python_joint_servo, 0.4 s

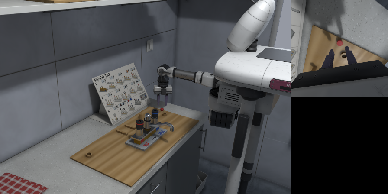R joints 76 93 -88 83 -87 92 58, 722 -327 65, -1 0 -100, -77 -64 0, 36. Torso joints 596. Base. Camera -73 1123 801, 50 -78 -39, -84 -55 3
arm.servo_j([1.323, 1.620, -1.543, 1.452, -1.520, 1.610, 1.013])
arm.gripper.move(0.036)
torso.move(0.596)
base.move(0.000, 0.000, 0.000)

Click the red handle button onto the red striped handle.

arm.servo_j([1.309, 1.604, -1.560, 1.403, -1.537, 1.591, 0.975])
